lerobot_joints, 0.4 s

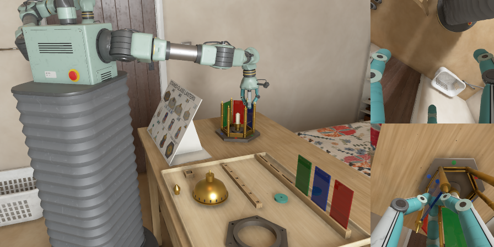R joints 68 66 -74 58 -126 95 18, 483 -626 923, 3 -5 -100, -57 82 -6, 1, tips 0 -9 147, 6 6 145, -6 6 145. L joints 117 43 -91 114 -106 121 -136, 409 189 1204, 0 0 -100, -98 -22 0, 142, tips 0 82 147, 71 -41 147, -71 -41 147. Torso joints 436. Base. Camera -936 -790 1371, 88 31 -35, 32 -95 -4
{"right_j1.pos": 67.9, "right_j2.pos": 66.2, "right_j3.pos": -74.0, "right_j4.pos": 57.9, "right_j5.pos": -126.4, "right_j6.pos": 94.7, "right_j7.pos": 17.9, "right_grip.pos": 1, "right_thumb_x.pos": 0.0, "right_thumb_y.pos": -9.3, "right_thumb_z.pos": 146.6, "right_index_x.pos": 6.3, "right_index_y.pos": 5.7, "right_index_z.pos": 145.5, "right_middle_x.pos": -6.2, "right_middle_y.pos": 5.7, "right_middle_z.pos": 145.3, "left_j1.pos": 117.3, "left_j2.pos": 42.9, "left_j3.pos": -91.2, "left_j4.pos": 113.9, "left_j5.pos": -105.8, "left_j6.pos": 120.5, "left_j7.pos": -136.1, "left_grip.pos": 100, "left_thumb_x.pos": 0.0, "left_thumb_y.pos": 82.0, "left_thumb_z.pos": 146.6, "left_index_x.pos": 71.1, "left_index_y.pos": -41.0, "left_index_z.pos": 146.5, "left_middle_x.pos": -71.1, "left_middle_y.pos": -41.0, "left_middle_z.pos": 146.5, "t1.pos": 436.4, "forward.pos": 0.0, "left.pos": 0.0, "turn_left.pos": 0.0}

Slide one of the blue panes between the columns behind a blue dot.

{"right_j1.pos": 67.8, "right_j2.pos": 66.4, "right_j3.pos": -74.0, "right_j4.pos": 58.6, "right_j5.pos": -126.4, "right_j6.pos": 94.7, "right_j7.pos": 18.3, "right_grip.pos": 0, "right_thumb_x.pos": 0.0, "right_thumb_y.pos": -5.3, "right_thumb_z.pos": 143.6, "right_index_x.pos": 2.8, "right_index_y.pos": 1.7, "right_index_z.pos": 142.5, "right_middle_x.pos": -2.7, "right_middle_y.pos": 1.6, "right_middle_z.pos": 142.3, "left_j1.pos": 117.2, "left_j2.pos": 42.8, "left_j3.pos": -91.2, "left_j4.pos": 113.8, "left_j5.pos": -105.8, "left_j6.pos": 120.5, "left_j7.pos": -136.1, "left_grip.pos": 100, "left_thumb_x.pos": 0.0, "left_thumb_y.pos": 82.0, "left_thumb_z.pos": 146.6, "left_index_x.pos": 71.1, "left_index_y.pos": -41.0, "left_index_z.pos": 146.5, "left_middle_x.pos": -71.1, "left_middle_y.pos": -41.0, "left_middle_z.pos": 146.5, "t1.pos": 436.3, "forward.pos": 0.0, "left.pos": 0.0, "turn_left.pos": 0.0}
